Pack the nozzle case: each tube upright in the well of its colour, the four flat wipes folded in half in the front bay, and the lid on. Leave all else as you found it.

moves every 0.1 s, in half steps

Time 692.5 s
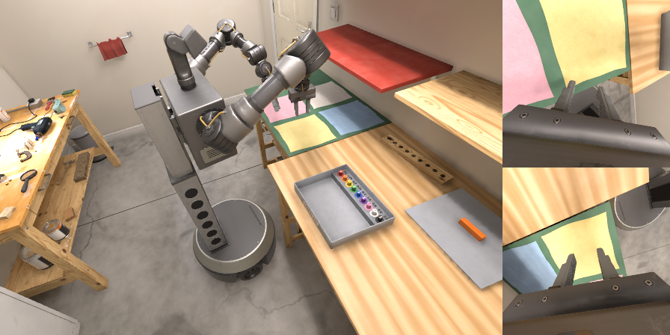C544 R534673502500600500401500484040e532581443 L507689543523589460481464409040e452604612

R506516499500536500500 L510506503500480516500
R506514499500536500500 L512506502502480514500
R506514499500536500500 L512506502502480514500
R506514499500536500500 L512506502500480513500
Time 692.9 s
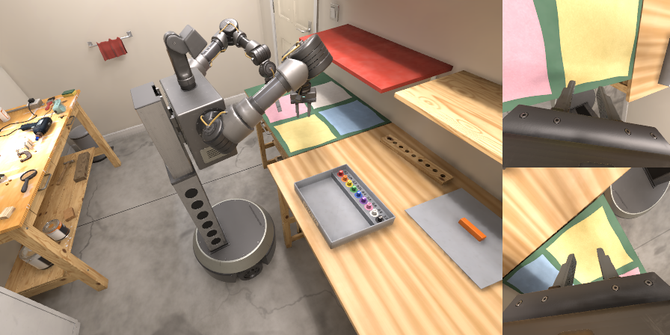C544 R535677502500600500401500514040e534584444 L510691543519591464502463407040e456603609

R504514501500536500500 L510506503500478513500
R504514501500536500500 L510506503500478513500
R504514501500536500500 L512506502502478514500
R504516498500536500500e504510501 L512508502503478512500
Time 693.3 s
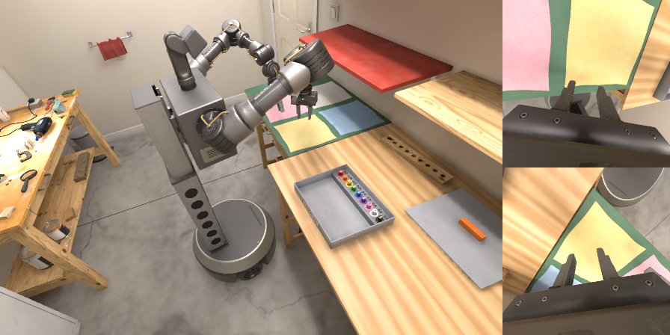C544 R536680502500600500408500540040e536588444 L512692544515593467520464409040e460604606

R505516497500536500500 L511508499501478511500
R506514499500536500500 L510508500501478508500
R504514501500538500500 L512508502501478508500e513498487
R506514499500538500500 L512508502503476510500
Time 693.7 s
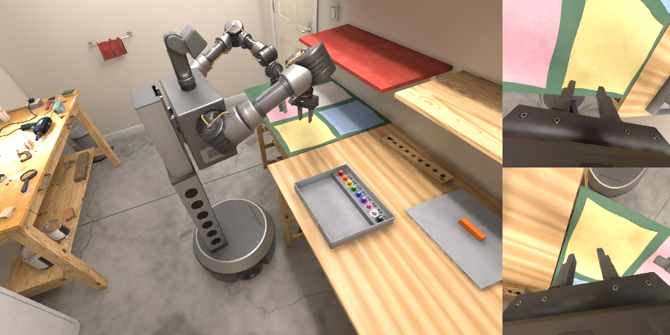C544 R537683502500600500423500564040e537591444 L515694544513595470538467413040e463604603

R506514499500536500500 L511508499504476508500
R506514499501536498500 L511508499503476505500
R506516499501536498500 L510510500503476505500
R504516501500536500500 L512510502502476507500
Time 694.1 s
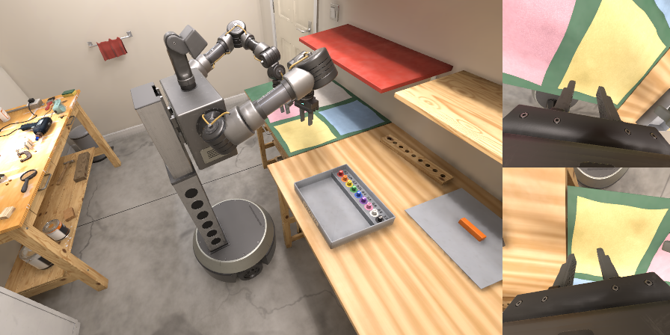C544 R539686502500600501443500582040e539595444 L517696544513596475554472421040e466605600

R504514501500536500500 L513510500503476505500
R506514499500536500500 L511510499503476505500
R506514499500538500500 L511510499503476505500
R504516498500538500500 L511510499503476505500
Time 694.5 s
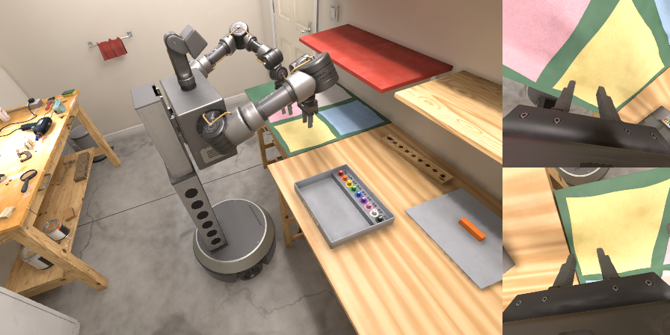C544 R540689502500600500467500595040e540598444 L520698544513597479569476431040e469606597

R503516500500536500500 L510510500503474505500
R504516501500536500500 L510510500503474505500
R504516501500536500500 L511508499503476505500
R504518501500536500500e503512502 L511508499503476505500
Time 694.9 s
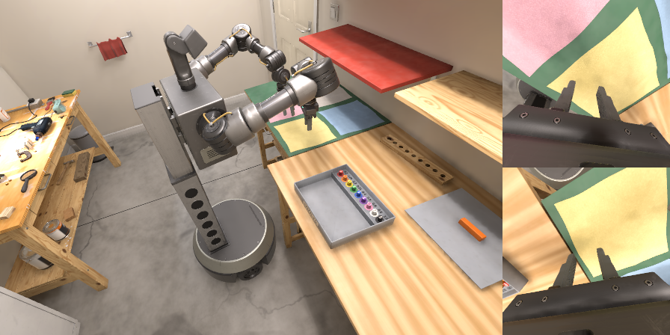C544 R541693502500600500494500600040e542602444 L522700544512598484581481445040e472608594

R504516501500536500500 L510510500503476505500
R504516501500538500500 L510510500503476505500
R504516501500536500500 L511510499503476505500e516502477
R504518501500536500500 L510510500503474505500
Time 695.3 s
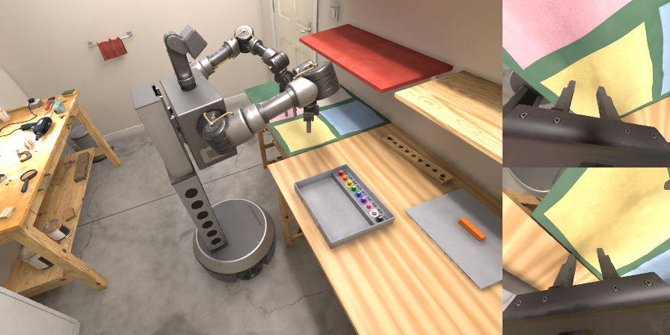C544 R542697502500600500521500598040e543606445 L525703544511599489591485460040e475609590

R503518500500536500500 L510510500503474505500
R503518500500536500500 L510510500502476507500
R504516501500538500500 L511510499502476507500
R504516501500538500500 L511508499503476505500
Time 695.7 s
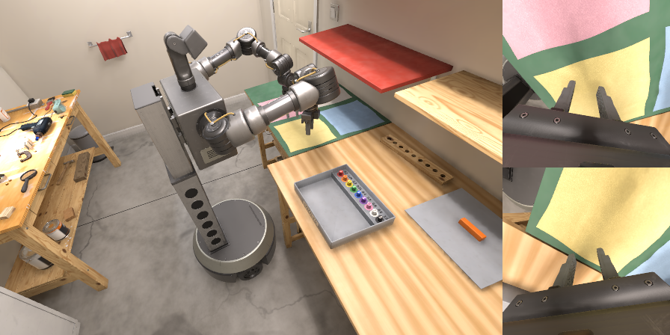C544 R543700502500600500547500588040e544610445 L527705544508599492597491478040e479611586

R503518500500536500500e499504507 L510508497503476505500
R503516500500536500500e496494512 L508510499505476507500
R504516501500536500500e499500504 L510510500503476505500
R504516501500536500500 L510510500503476505500
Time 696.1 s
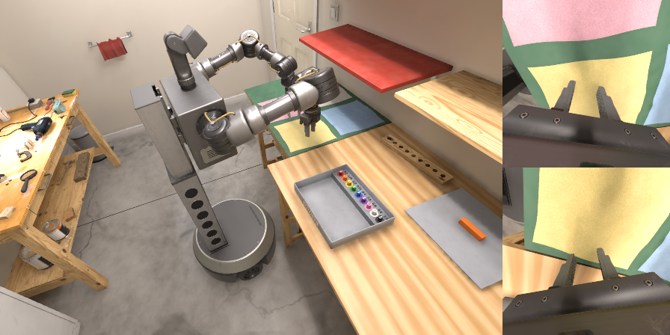C544 R544704502500600500569500572040e543611446 L529707544505600496600495495040e482613581

R504518501500538500500 L510510500503474505500
R504516501500536500500 L510510497503474505500
R503518500500536500500 L510512497503476505500
R503520500500534500500 L508516499502478504500
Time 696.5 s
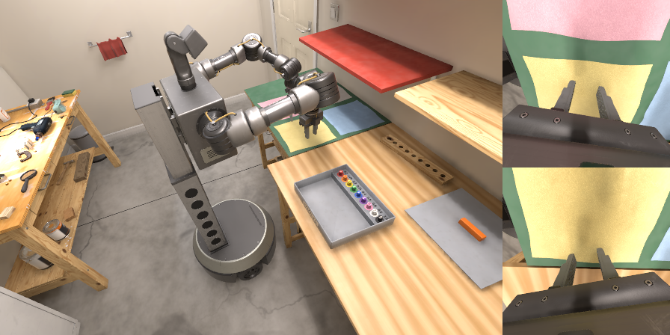C544 R544708503500600500586500551040e544615446 L531709543501600499599499514040e484616577

R503524500500532500500 L507522501502478501500
R504526501500526500500 L506522499502482501500
R502526501500520500500 L504520498500486500500
R500520500500512500500 L503514500500492500500
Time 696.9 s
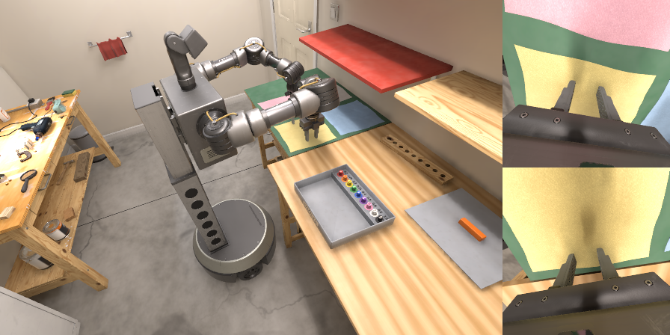C544 R545713503499600500594501534040e545620447 L532713543500600500597500526040e486620575

R500512500500508500500 L502510501500494500500
L500504500
hold
hold
hold
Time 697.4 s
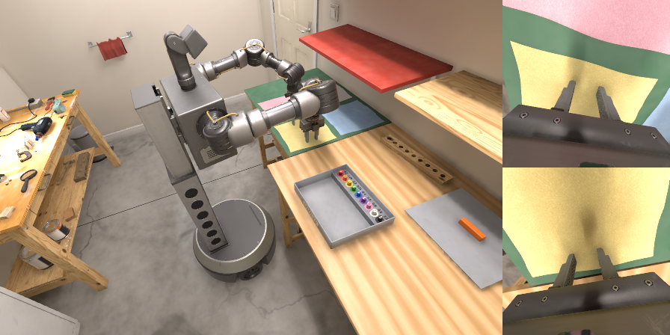C544 R545715503499600500596501529040e545621447 L533715543500600500596500529040e486621575

R500502500 L500502500
R500504500 L500504500
R500504500 L500504500
R500504500 L500504500
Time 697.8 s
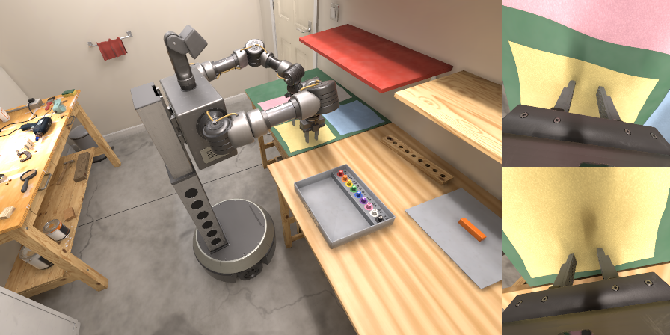C544 R545716503499600500596501529040e545622447 L533716543500600500596500529040e486622574

R498504499 L498504499
L498504499
R500502500 L500504500
R500504500
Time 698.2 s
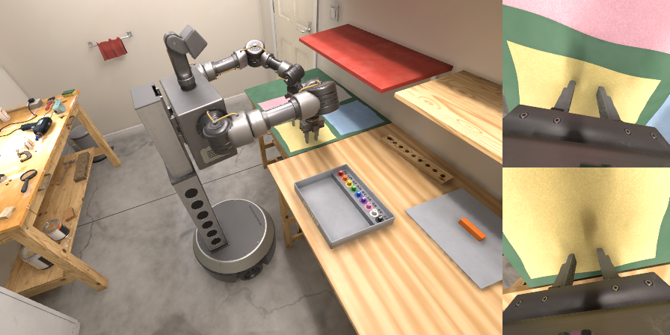C544 R545716503499600500596501529040e545622447 L533717543500600500596500529040e486623574

R500504500 L500504500
R500504500
hold
R500504500500500500500
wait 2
R500502500500500500490 L500504500500500500490
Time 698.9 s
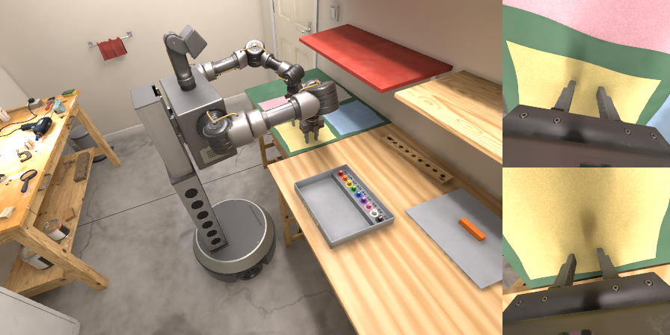C544 R545717503500600500596500529040e545623447 L533717543500600500596500529040e486623574

R500504500500500500490 L500504500500500500490
R500504500500500500490 L500504500500500500490
R500502500500500500490
R500504500500500500490 L500504500500500500490
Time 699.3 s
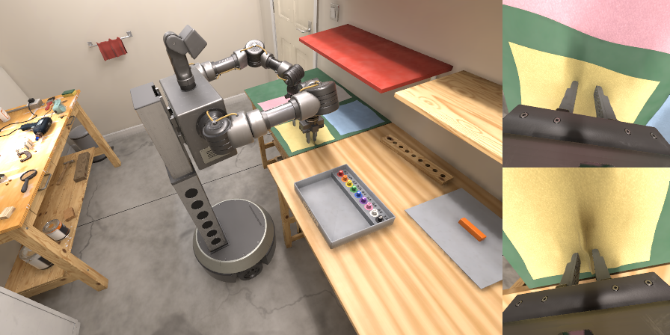C544 R545717503500600500596500529023e545623447 L533717543500600500596500529031e486623574

R502504501500500500490 L500504500500500500490
R502504501500500500490 L502504501500500500490
R501504498500500500493 L502504501500500500490
R501504498500500500494 L502504501500500500490
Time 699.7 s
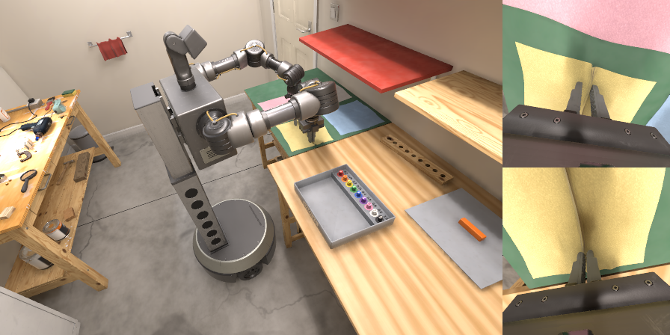C544 R545717503500600500596500529005e545623447 L533717543500600500596500529016e486623574

L500504500500500500494
L500504500500500500494
hold
hold
hold
R500502500
hold
R500504500
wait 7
L499506502
hold
L499504502
hold
hold
hold
hold
R500502500
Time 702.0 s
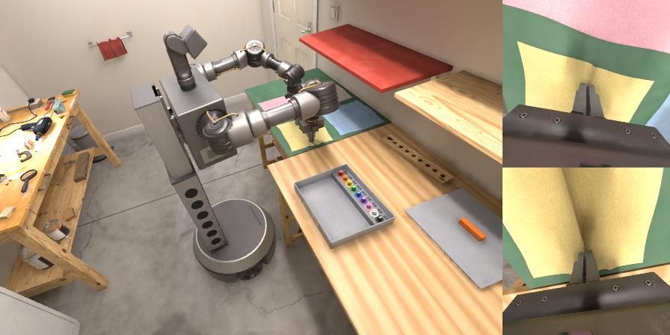C544 R545717503500600500596500529003e545623447 L533717543500600500596500529004e486623574

hold
R500504500
hold
hold
L499506502
hold
hold
L499504502
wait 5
L499506502
hold
L499504502
hold
hold
hold
R500502500
hold
R500504500 L499506502
hold
L499504502
hold
hold
hold
hold
R500500500 L499502502
R500496500 L499498502
R500486500 L497488500
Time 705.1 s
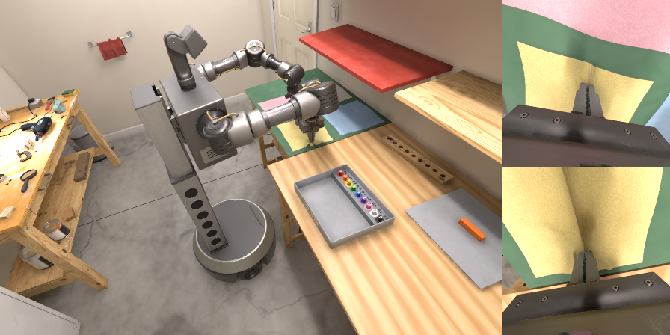C544 R545716503500600500596500529002e545623447 L533717543500600500596500529003e486623574

R500476500 L498476499500500500495
R500466500 L500466500
R500462500e496462499 L500460500
R500456500e493450499 L500456500
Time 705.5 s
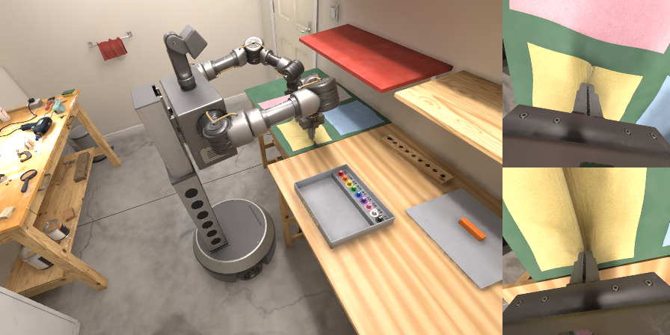C544 R545710503500600500596500529002e545617446 L533710543500600500596500529002e485619575

R500452500e492452501 L500452500
R498450499 L498452499e494456495
R498452499 L498452499e492450494
R500452500 L500450500e492456494
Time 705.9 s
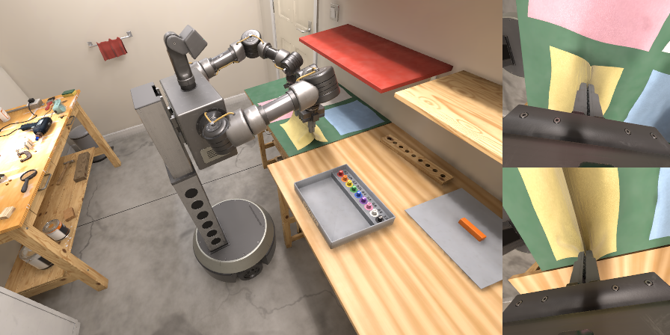C544 R545700503500600500596500529002e543608445 L533700543500600500596500529002e484610575

R500452500e488458498 L499450502e492462497
R500450500e484448500 L499452502e491466495
R500448500e486452499 L500450500e491460493
R498450499e488464496 L500450500e489454488
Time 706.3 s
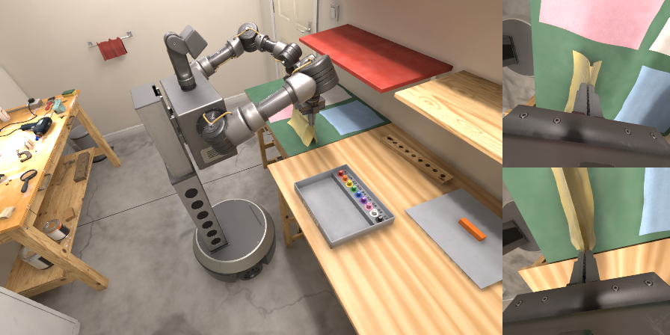C544 R545689503500600500596500529002e541599445 L533689543500600500596500529002e482602574

R500452500e488468496 L500452500e489456488
R500460500e490474497 L500460500
R500468500e487470500 L500468500
R500478500e489474501 L500478500
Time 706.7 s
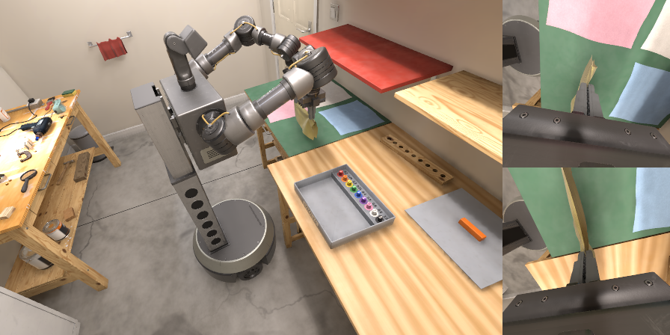C544 R545680503500600500596500529002e538592444 L533681543500600500596500529002e480594572

R500486500e490480503 L500486500
Re493488502
hold
hold
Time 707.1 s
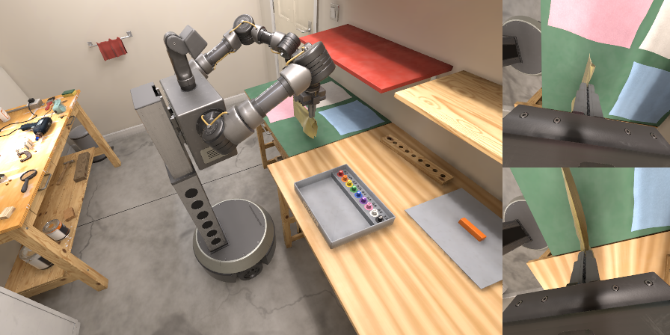C544 R545679503500600500596500529002e537590444 L533679543500600500596500529002e480593571

hold
hold
hold
hold
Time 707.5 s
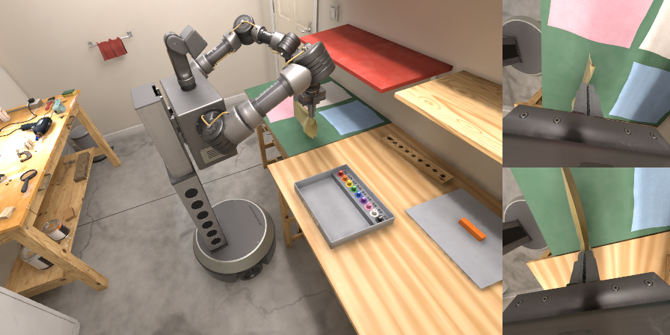C544 R545679503500600500596500529002e537590444 L533679543500600500596500529002e480593571

hold
R500496500 L499496502
R500490500 L499490502
R500482500 L500482500
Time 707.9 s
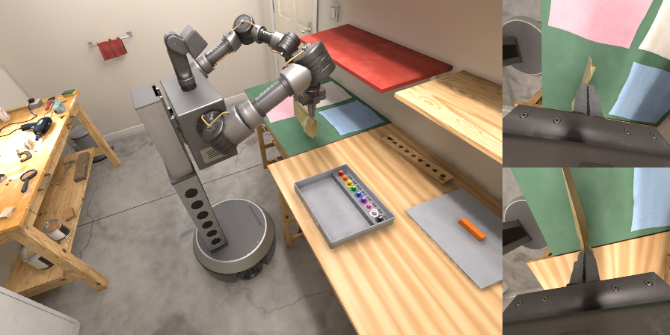C544 R545678503500600500596500529002e536589444 L533678543500600500596500529002e479593572

R498476499 L498476499
R498476499 L498476499
R500480500 L500478500e493478492
R500486500 L500484500e493478489
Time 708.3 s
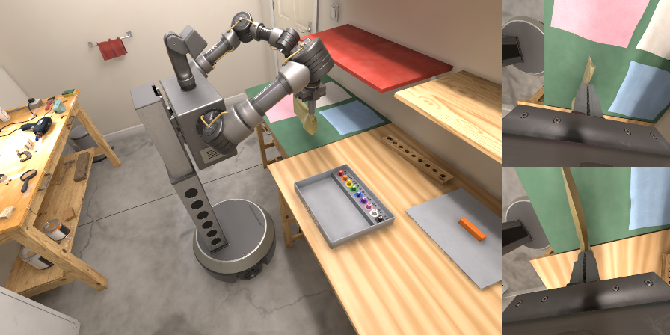C544 R545673503500600500596500529002e535586443 L533673543500600500596500529002e478589570

R500490500 L500490500e493484492
Le498494496
hold
hold
